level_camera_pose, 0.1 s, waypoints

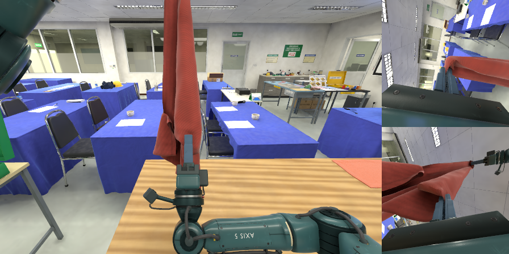R -6 196 352, 0 -66 75, -1 -75 -66, 3. L -47 -187 477, 0 18 98, 0 98 -18, 4. Base. Head 0 24. Camera 1455, 0 41 91, 100 0 0
R498549338500434575499425434003 L488453369500518598500598482004 B500500500 E500500

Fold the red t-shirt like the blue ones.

R499549338500433574500426433000 L488453370499518598500598482000 E500501
